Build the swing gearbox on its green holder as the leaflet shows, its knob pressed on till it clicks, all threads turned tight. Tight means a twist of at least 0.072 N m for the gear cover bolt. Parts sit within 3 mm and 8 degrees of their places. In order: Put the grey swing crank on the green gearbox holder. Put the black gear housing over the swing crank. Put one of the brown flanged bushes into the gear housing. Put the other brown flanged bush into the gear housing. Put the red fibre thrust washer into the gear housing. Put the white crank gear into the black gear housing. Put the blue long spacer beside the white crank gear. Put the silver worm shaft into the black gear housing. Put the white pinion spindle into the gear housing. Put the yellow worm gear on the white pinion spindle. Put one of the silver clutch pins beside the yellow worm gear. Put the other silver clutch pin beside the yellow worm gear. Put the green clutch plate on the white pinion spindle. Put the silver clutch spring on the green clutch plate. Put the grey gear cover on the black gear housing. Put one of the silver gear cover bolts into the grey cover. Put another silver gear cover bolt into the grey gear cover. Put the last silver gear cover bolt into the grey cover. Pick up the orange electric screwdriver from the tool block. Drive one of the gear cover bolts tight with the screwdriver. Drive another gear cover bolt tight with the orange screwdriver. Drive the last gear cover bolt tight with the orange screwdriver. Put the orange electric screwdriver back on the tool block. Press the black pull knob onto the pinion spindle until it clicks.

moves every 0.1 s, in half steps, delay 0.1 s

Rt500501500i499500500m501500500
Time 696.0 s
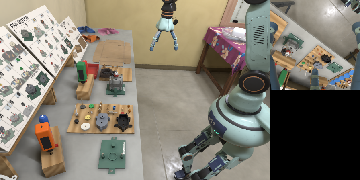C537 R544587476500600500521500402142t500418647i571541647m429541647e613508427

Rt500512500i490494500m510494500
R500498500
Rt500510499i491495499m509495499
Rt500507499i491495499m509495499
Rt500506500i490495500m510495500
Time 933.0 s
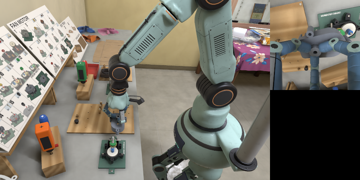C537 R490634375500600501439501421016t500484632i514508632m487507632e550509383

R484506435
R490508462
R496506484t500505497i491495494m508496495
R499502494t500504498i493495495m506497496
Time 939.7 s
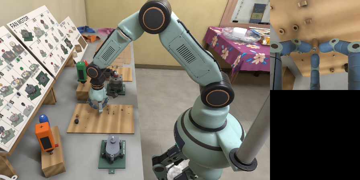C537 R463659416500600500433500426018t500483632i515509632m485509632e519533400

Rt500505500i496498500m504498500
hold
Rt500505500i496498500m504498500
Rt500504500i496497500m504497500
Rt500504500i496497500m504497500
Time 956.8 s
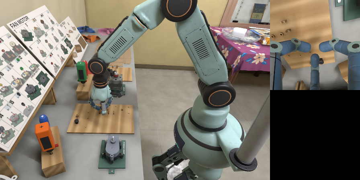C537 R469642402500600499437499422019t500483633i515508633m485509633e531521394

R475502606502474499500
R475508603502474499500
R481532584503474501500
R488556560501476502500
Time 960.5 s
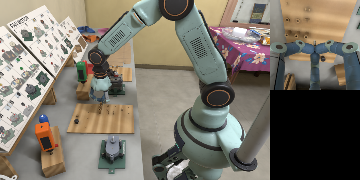C537 R469639407500600500462500407003t500490632i508504633m492504633e533519394

R527500398
R529500397
R529500397
R529500397
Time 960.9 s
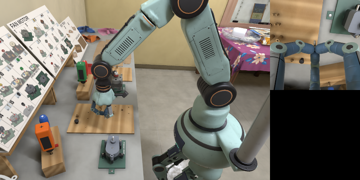C537 R476639384500600501462501407003t500490632i508504633m492504632e538516385

R527500398
R528500395
R527500400497502499500
R528500402
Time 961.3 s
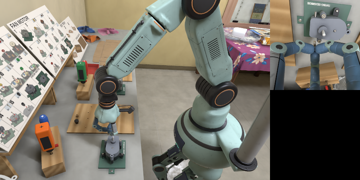C537 R483639358500600501462501408003t500490632i508504633m492504632e541515375

R522508421
R513520454
R505520481
R502512495
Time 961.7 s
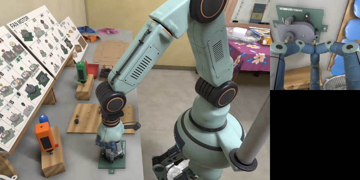C537 R487641344500600500461500408003t500490632i508504633m492504632e541516370

hold
hold
hold
R501504502
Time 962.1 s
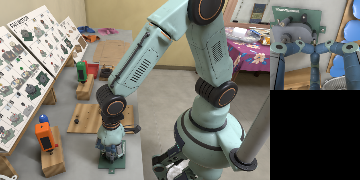C537 R488642343500600500461500408003t500490632i508504633m492504632e540516370

R502508503
R501508502
R500506500
R500506500
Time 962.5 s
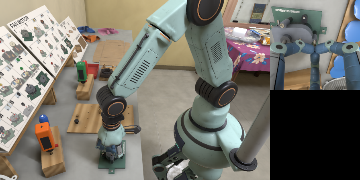C537 R488644344500600500461500408003t500490632i508504633m492504632e539517370

R500506500
hold
R500502500
hold
hold
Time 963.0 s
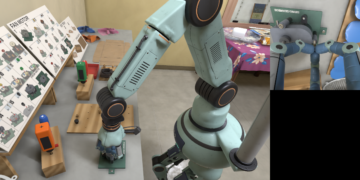C537 R488645344500600500461500408003t500490632i508504633m492504632e539517369

R498512501m505496496
R498524501
R498524501
R498520501
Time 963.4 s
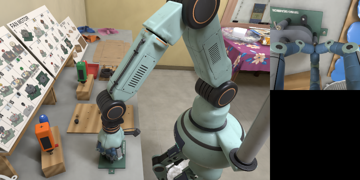C537 R487649344500600500461500408003t500490633i508504633m492504633e536519368

hold
R500502500
R500500500
hold
Rt500503498i495497496m504498497
Rt500501499i498499499m501499499
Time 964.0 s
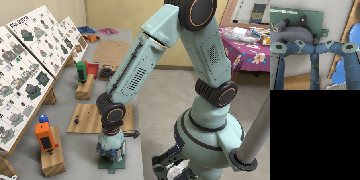C537 R487650344500600500461500408003t500490633i508504633m492504633e535520368

Rt500499500i501501500m499501500
Rt500496500i503502500m497502500
Rt500494500i505503500m495503500
Rt500492500i508505500m492505500
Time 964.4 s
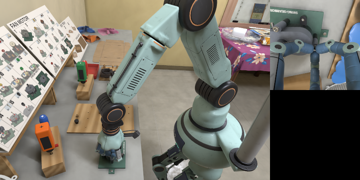C537 R487650344500600500461500408007t500487633i510505633m491505632e535520368

Rt500495500
hold
hold
hold
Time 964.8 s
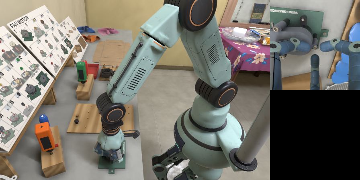C537 R487650344500600500461500408022t500481633i517510633m483510632e535520368

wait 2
R500496500
R500482500
R500464500
R500448500
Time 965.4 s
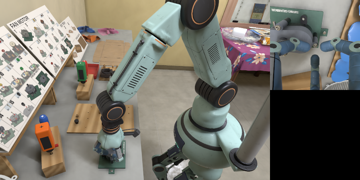C537 R487646344500600500461500408022t500481633i517510633m483510633e538518369

R499442498
R499450498
R500464500
R500482500
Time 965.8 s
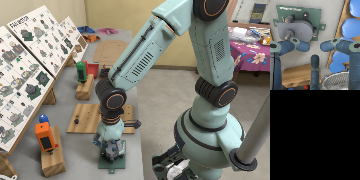C537 R487635344500600500461500408022t500481633i517510633m483510633e544514372

hold
hold
hold
Rt500492506i506503506m494504506
Rt500476514i523513515m477513515
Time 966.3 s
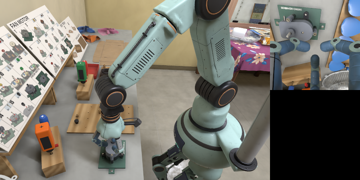C537 R487635344500600500461500408023t500481633i517510633m483510633e544513372

Rt500454515i539522515m461522515
Rt500452508i545526507m455526507
Rt500465500i531518500m469518500
Rt500480497i518511497m482511497
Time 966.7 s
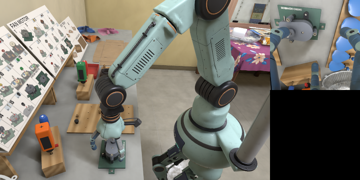C537 R487635344500600500461500408130t500427648i564537649m436537648e544513372

hold
hold
hold
Rm499500500
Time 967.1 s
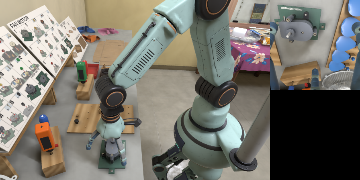C537 R487635344500600500461500408142t500418646i571541647m430541647e544513372

R500494500t500507501i494496500m506496500
R498478501500508500500t500513500i490494500m510494500
R500460500500514500500t500512500i491494500m510494500
R500448500500518500500t500509499i491495499m509495499
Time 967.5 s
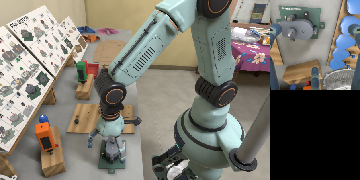C537 R487631344500600500458500409129t500428647i563536647m437536647e545513372

R499444498502520499500t500506500i491495500m510494500
R499444498502518499500t500505500i491495500m510494500
R498444501500518500500t500505500i490494500m510494500
R498444501500520500500t500506500i490494500m510494500
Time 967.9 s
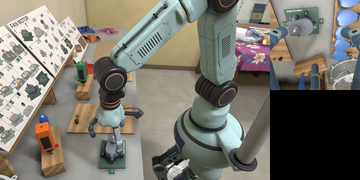C537 R487617344500600500444500417103t500437647i551529647m450529647e553509376

R493446499500520500500t500507500i490494500m510494500
R480450497500520500500t500508500i490494500m510494500
R468460500500520500500t500509500i490494500m510494500
R454476500500518500500t500509500i496498500m504498500
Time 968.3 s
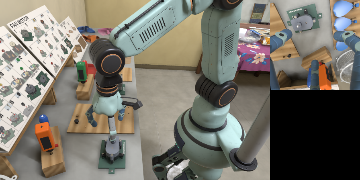C537 R484607344500600500433500426082t500445647i540523647m461523647e555508377

R447490500500518500500t500509500i495498500m504498500
R443496500500520500500t500511500
R443500500500520500500t500503500i493496499m507496499
R441502501500518500500t500510498i484491496m515491496
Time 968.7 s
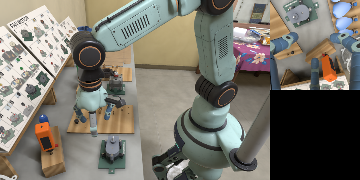C537 R473605344500600500423500437066t500457647i535520647m465520647e548511375

R443502500500518500500t500505499i495497499m505497499
R443500500501520502500t500502500i505502501m495503501
R443500500501520502500
R443500500501520502500
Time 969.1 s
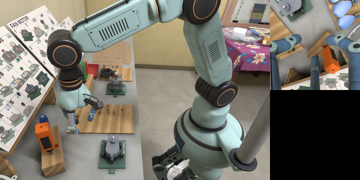C537 R458605344501600500413501450058t500461646i531518646m468518646e536518372

R443502500500520500500
R444502499500518500500
R443502500501518502500
R443500500501520502500
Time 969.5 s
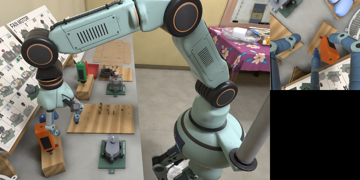C537 R446605343501600501407501464062t500461646i534519647m466519647e526527369

R443500500498520501500
R443502500498518501500
R445502501501516502500
R453506499501510502500
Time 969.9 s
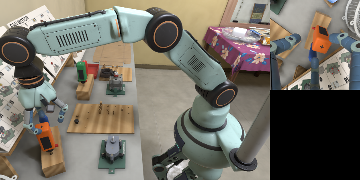C537 R434605343501600500403501476062t500461646i534519647m466519647e518535368

R467508498
R484506500
hold
hold
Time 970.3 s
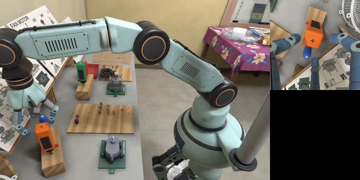C537 R428606343500600500402500479062t500461646i534519647m466519647e512544367

hold
R504522503500502500500
R507546505
R506564503
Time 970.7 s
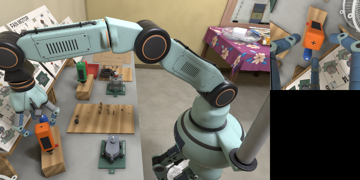C537 R429610344500600500402500480062t500461646i534519647m466519647e512544367

R503574501
R500576500
R500568500
R500550500
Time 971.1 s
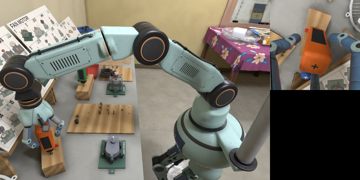C537 R429625344500600500402501480062t500461646i534519647m466519647e511545367

R500530500
R500514500
R500504500
hold
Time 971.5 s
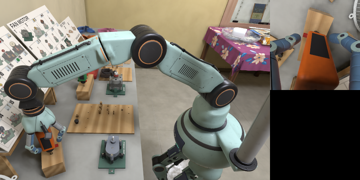C537 R429631344500600500402500480062t500461646i534519647m466519647e510547366

hold
Rt500505500i495498500m504498500
hold
Ri495498500m504498500
Rt500504500i495497500m504497500
Rt500504500i500499500m504497500
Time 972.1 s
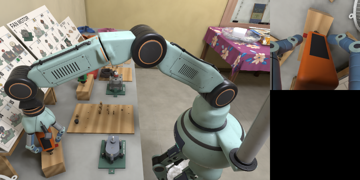C537 R429631344500600500402500480053t500466646i530518647m470517647e510547366

Rt500504500i501500500m504498500
Rt500504500m504498500
Rt500504500m504498500
Rt500504500m504497500
